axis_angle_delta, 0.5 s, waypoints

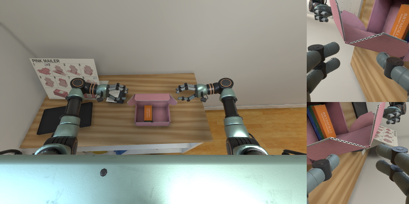R 496 -152 211, -1 95 -31, 19 31 93, 47, tips 0 -33 145, 12 31 147, -12 32 146. L 496 169 210, -1 -95 -31, -20 31 -93, 48, tips 0 33 145, 12 -32 147, -12 -31 147. Base. Head 0 60. Camera 120 0 770, 50 0 -86, 0 -100 0

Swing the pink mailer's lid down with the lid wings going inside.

right position: -0.6 3.6 -0.8; rotation: -0.29 0.94 -0.18 14.6; gripper: 5.2; thumb: 0.0 -0.2 0.0; index: 0.0 0.3 0.0; middle: 0.0 0.2 0.0
left position: -0.7 -4.4 -0.6; rotation: 0.27 0.94 0.23 14.3; gripper: 5.2; thumb: 0.0 0.2 0.0; index: 0.0 -0.3 0.0; middle: 0.0 -0.3 0.0
base: 0.0 0.0 0.0
